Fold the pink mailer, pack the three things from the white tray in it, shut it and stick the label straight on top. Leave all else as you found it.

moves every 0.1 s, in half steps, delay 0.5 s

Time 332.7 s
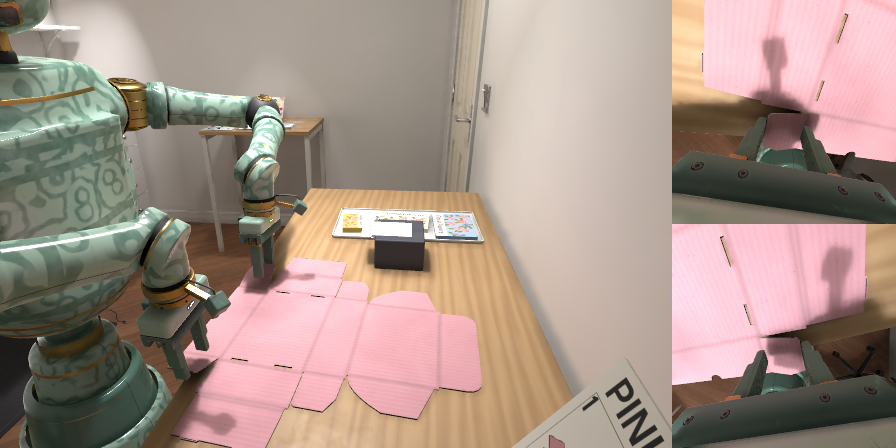C524 R441611376503600509475509404047e396540315 L457611444498600491475491403048e453540520

R510510550534500492500 L488512451468500507500
R511522547536500491500 L488524454466500508497
R509536538533500490500 L489536463466500508500
R506544531528500491500 L493544470470500507500
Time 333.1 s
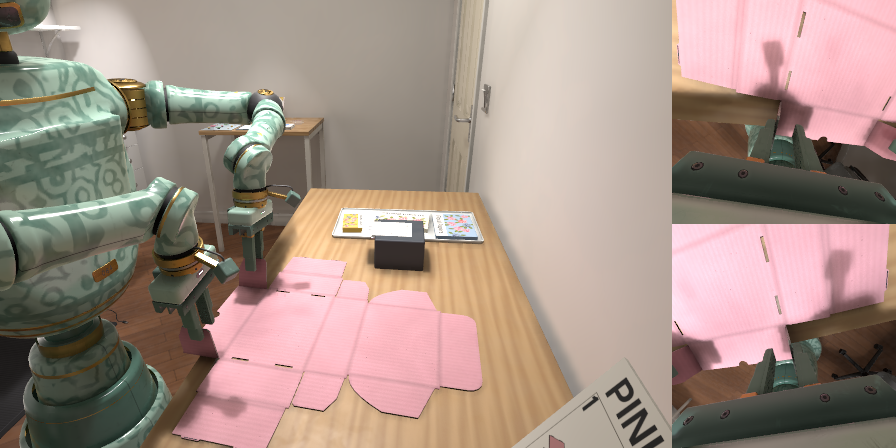C524 R444604386503599513475514404025e401536319 L454604434496599486475486404026e456536513

R505538519518500494500 L497538482482500503500
R502518506504500499500
R496480488490500503500 L501478512510500497500
R491446472476500505504 L503446528524500495506
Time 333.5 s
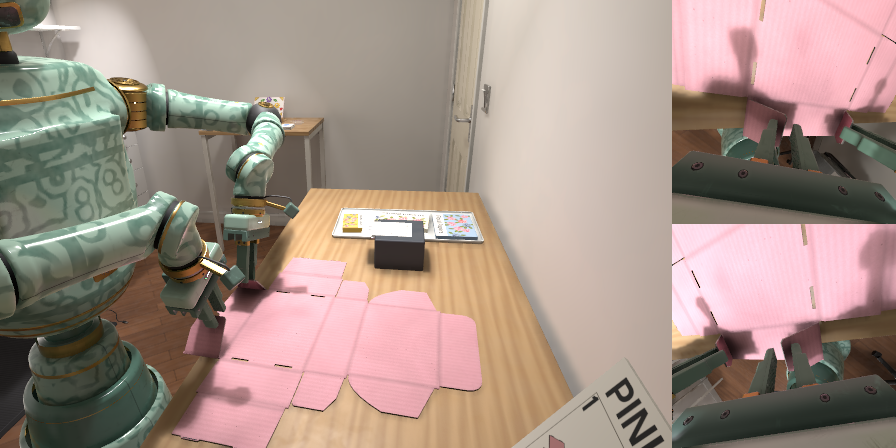C524 R446607396509593536476537410022e399544319 L451607424490593464477463410020e454544515

R490434460469500506500 L507432540531500491500
R494440452469500509506 L515440544531500491506
R528454438469500509500 L554452542530500493500
R566470422470500507506 L596470537528500494506
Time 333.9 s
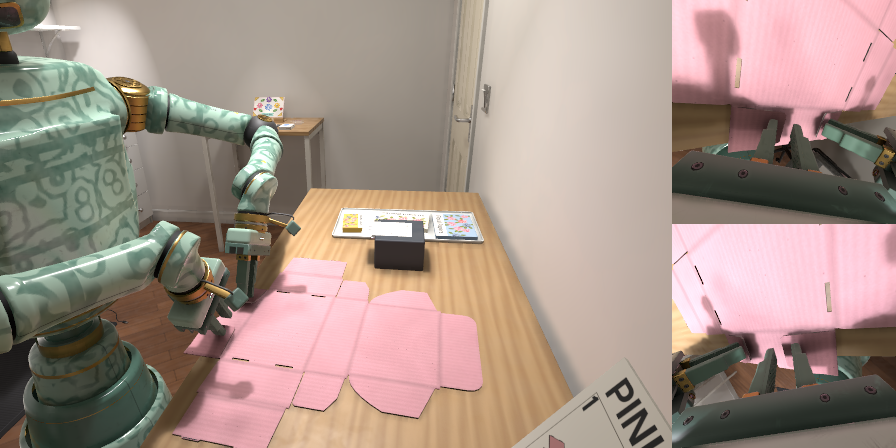C524 R447613399511589544477546414022e396553319 L451613421488589455478454414020e451552517

R595494413479500506500 L624494534522500496500
R603518411488500504507 L631518531513500498507
R603538417491500502500 L629538525509500498500
R602550425493500500505 L626550520506500498505
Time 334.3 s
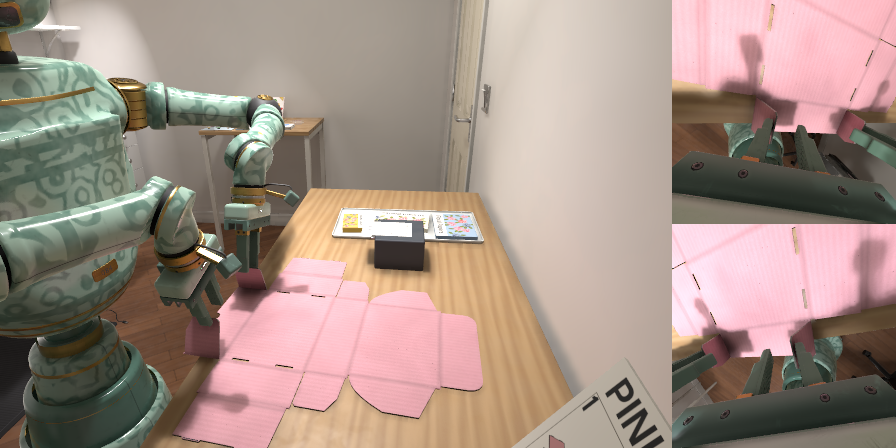C524 R446600390507596526476527407032e399540318 L454601429494596474476473407032e455540515

R596562435494500499500 L615560513505500496500
R588568443 L603566510
R558560464 L569560505
R524546485 L528546504
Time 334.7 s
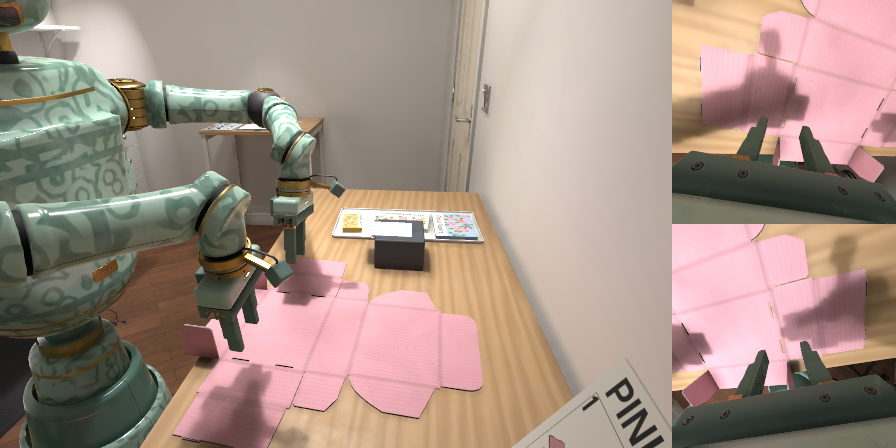C524 R465601372503599514475514404045e404535323 L479601435496599487475486404045e457535511

R503526498 L504526502
hold
R498508501 L499504498502500499500
hold
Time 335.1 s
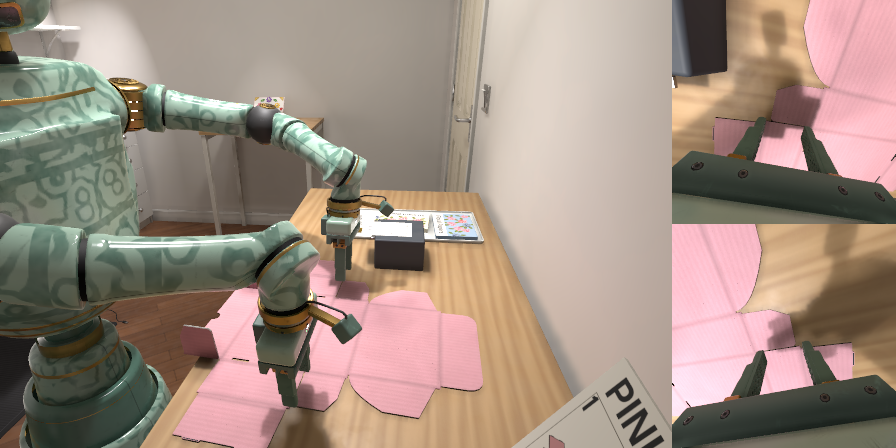C524 R482611360502599511475511404050e413544336 L500612437496599489475489404050e458542498

R498508501500500500500
R503506508 L500504493
R509504516 L501504482
R512504526 L499504473
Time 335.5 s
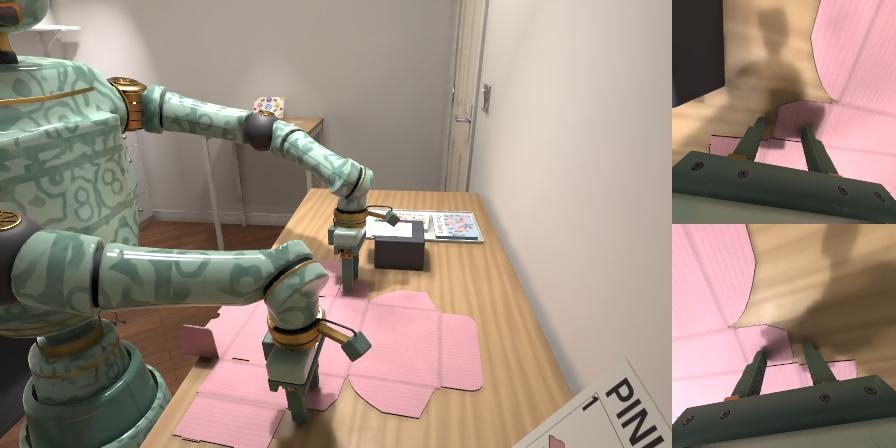C524 R485617358503599510475511404050e414547341 L504618437497599489475489404050e457546495

R511504532 L497504470
R509502526 L496502478
R504500515 L498500487
R504488515 L496488485
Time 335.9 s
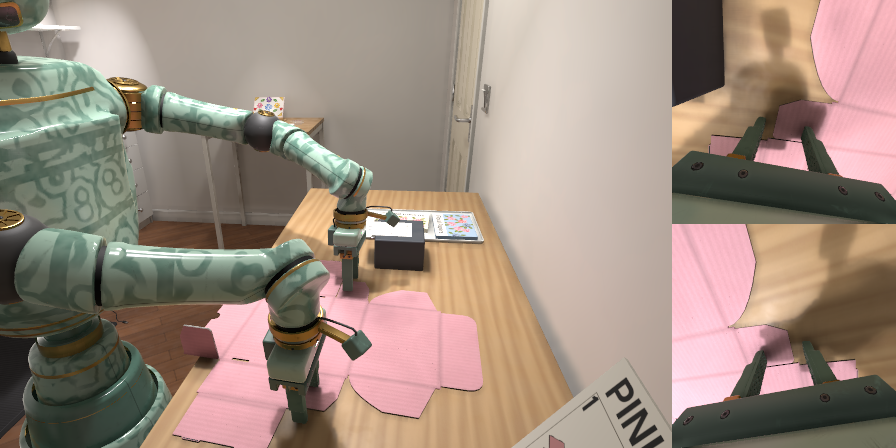C524 R486617359502600509475509404051e415547342 L504618437497600491475490404051e457546494

R502472516 L495472484
R503458520 L492458483
R503458523 L491456482
R500482510 L495482494
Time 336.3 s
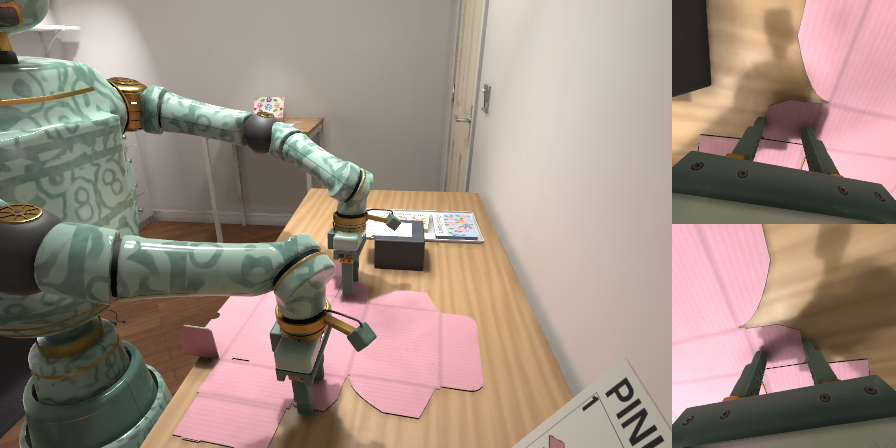C524 R487617362502600508474508404052e416547346 L504618434497600492475491403052e457546490

R496512491 L501512512
R494534482 L505534519
R495540484 L503540518
R497528500 L498528501
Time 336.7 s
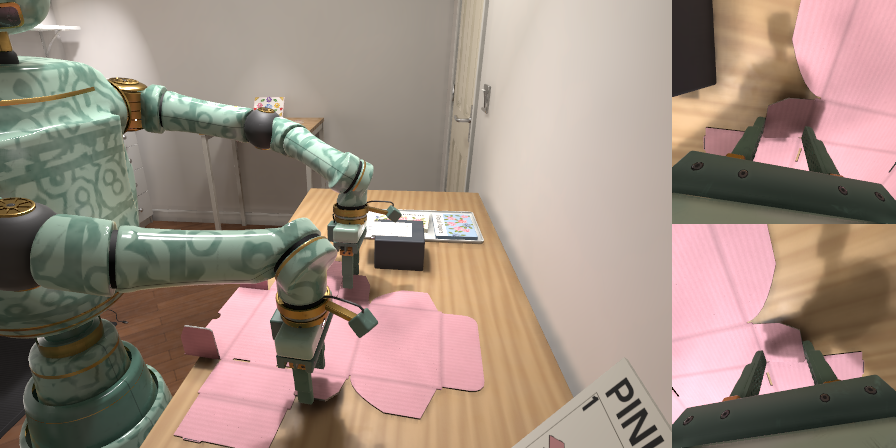C524 R488611363502600508475508404052e417544344 L504612433498600492475492404052e458544491

R502508516 L495508486
R504482522 L494482479
R505460519500500500494 L493460480500500500494
R505448529 L490446470e507466492
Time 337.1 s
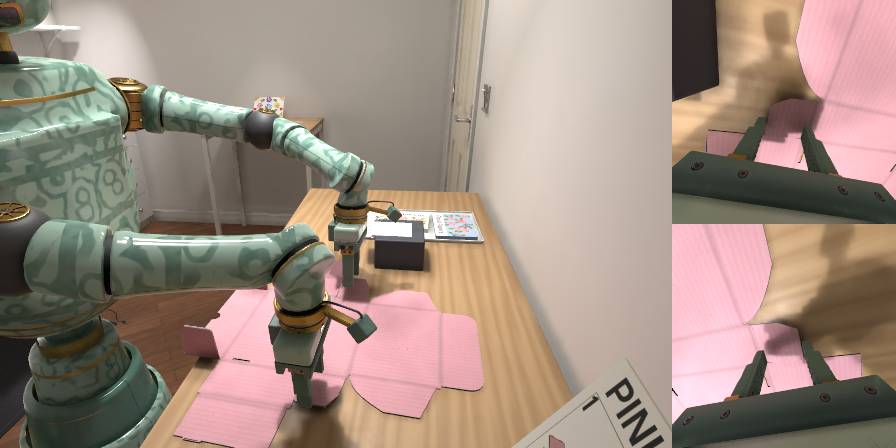C524 R487614361502599510475510404050e416545343 L504615435497599490475490404050e458544492

R507448542504500499484e512468509 L487448460496500501484
R510460550 L485460451494500502500
R514470552506500498494 L486472448492500503493
R513480553516500495500 L486480448484500505500
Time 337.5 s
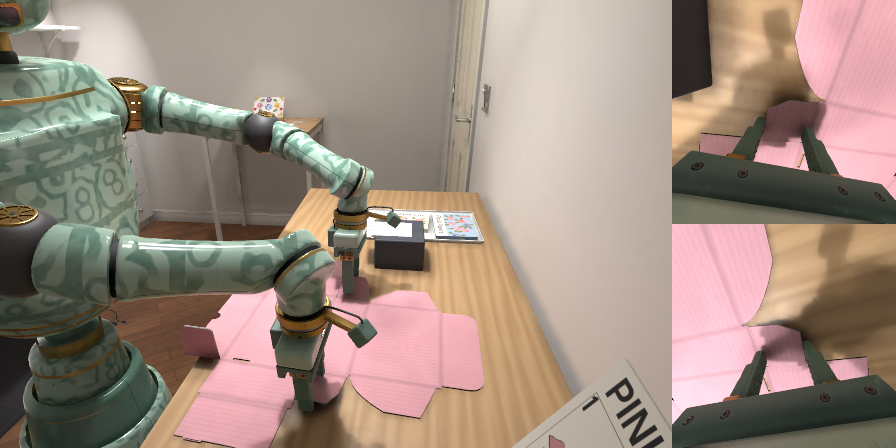C524 R487614363502600509475510404052e416547345 L504616433497600491475490404052e457546491

R512492552527500492497 L486492448474500505500
R512508549534500492500 L487508450468500507497
R511520547534500492500 L489522453466500508495
R510534543532500493500 L490536460468500507500
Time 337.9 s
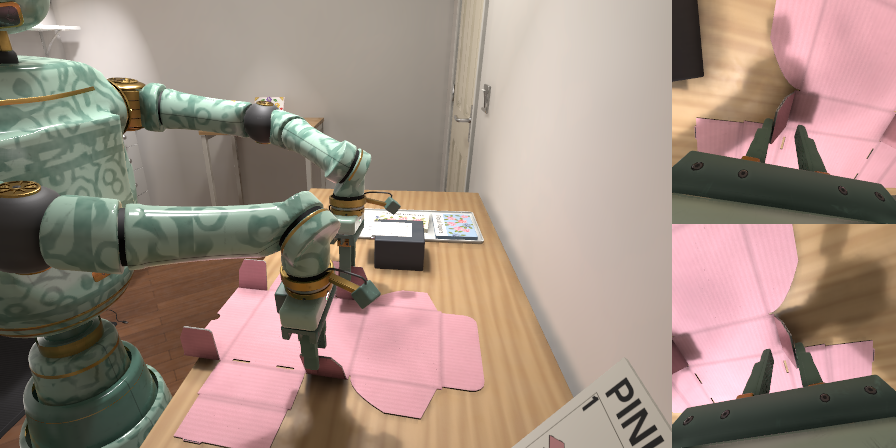C524 R489605370503599511475511404025e418541346 L502606425497599489475489404025e459540488

R507544535530500493500 L490544467469500506500
R504540522521500494500 L494538479480500503500
R500524510508500497500 L497522492
R497486492491500502500 L500486507509500498500
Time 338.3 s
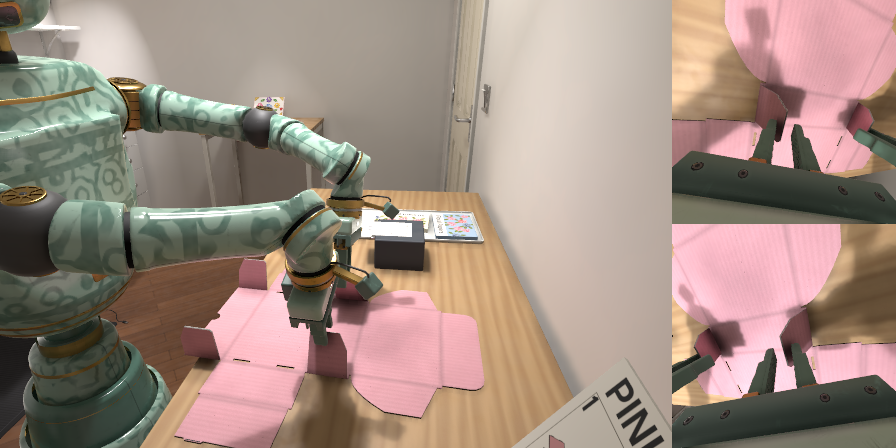C524 R492605381507595529476530408023e418543348 L499606415492595471476470408020e458542486

R492450476478500504504 L504452525522500496506
R489434463472500506500 L508432537528500494500
R486436455469500506503 L510436543530500493506
R471450465468502501500e492450456 L524458542534500489500
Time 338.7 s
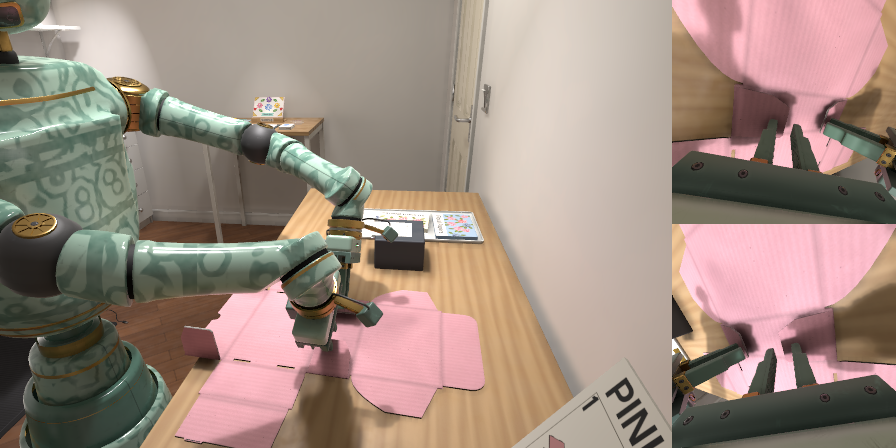C524 R494613387511588545478547415022e417551351 L497614409489588455478453414020e456552487

R447464477470504493500 L538482537536500485500
R429472483470504487500 L547492532538500484500
R422478489473504478500 L538494524529498485500
R414486503473504465500 L524496515518498491500
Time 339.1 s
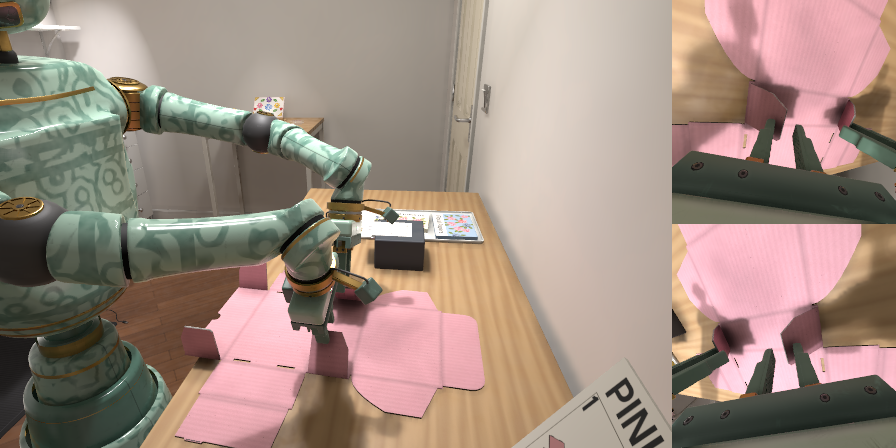C524 R492603382509594532476533409029e418545348 L499604414492594468476467409030e457545487

R407494510473502455500 L510498507509500496500
R399494516474502447500
R396496519475502444500
R396504521478502444500
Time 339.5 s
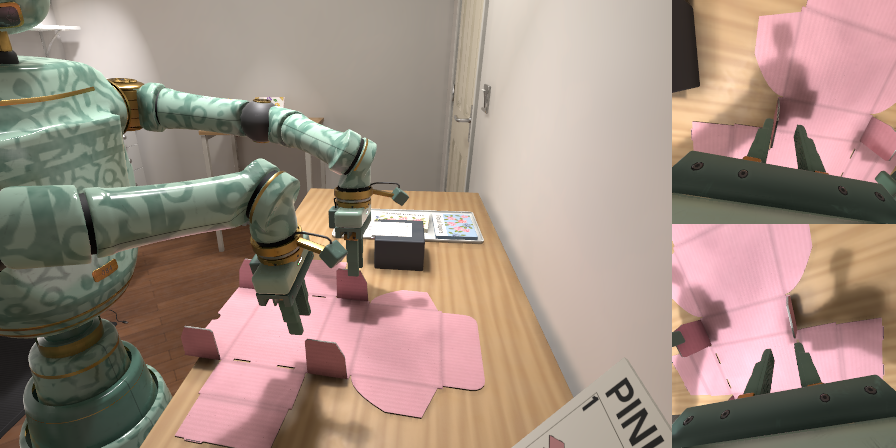C524 R481596377516598509475513404029e413536335 L507600421502600493474493404030e458538481

R400512523483502448500
R404518525487502450500e504598525
R423516524491500459500e487622522
R452510516496500475500e478596514
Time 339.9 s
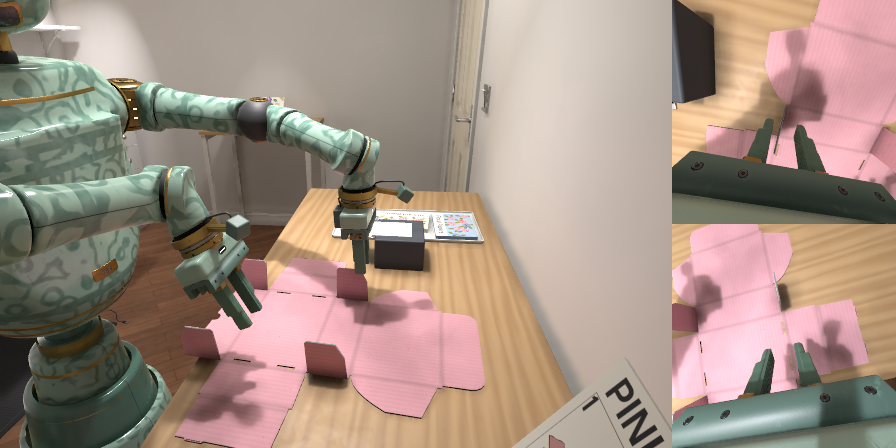C524 R462594379548587490475502403029e404531322 L509600422505600499475500403030e458536476

R478504507498500487500e482552506
hold
hold
hold
